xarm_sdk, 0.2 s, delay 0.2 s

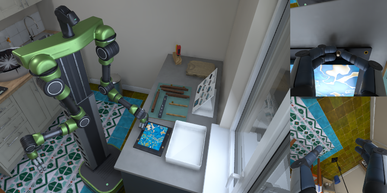R 43 -495 196, 32 -13 -94, 95 0 32, 84, tips 0 -51 146, 12 50 147, -12 50 147. L 298 296 13, 0 -5 -100, -13 99 -5, 11, tips 0 15 129, 12 -13 131, -12 -14 131. Base. Camera 1065 -599 1443, -47 57 -67, 79 61 -3
right.set_servo_cartesian([43.0, -495.3, 196.2, 161.2, 7.0, 87.9])
right.set_gripper_position(565)
right.move_thumb(0.0, -50.9, 145.7)
right.move_index(11.5, 50.2, 147.0)
right.move_middle(-11.5, 50.1, 147.0)
left.set_servo_cartesian([298.3, 295.8, 12.6, -176.9, -0.2, -172.5])
left.set_gripper_position(76)
left.move_thumb(0.0, 14.7, 129.4)
left.move_index(11.5, -13.4, 130.8)
left.move_middle(-11.5, -13.9, 131.0)
base.move(0.0, 0.0, 0.0)

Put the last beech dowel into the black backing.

right.set_servo_cartesian([42.9, -495.4, 196.1, 161.2, 7.1, 87.9])
right.set_gripper_position(568)
right.move_thumb(0.0, -50.5, 145.8)
right.move_index(11.5, 50.5, 147.0)
right.move_middle(-11.5, 49.8, 146.8)
left.set_servo_cartesian([297.9, 296.2, 28.8, -176.9, -0.2, -172.5])
left.set_gripper_position(81)
left.move_thumb(0.0, 14.5, 129.3)
left.move_index(11.5, -13.9, 130.8)
left.move_middle(-11.5, -14.4, 131.0)
base.move(0.0, -0.1, 0.0)
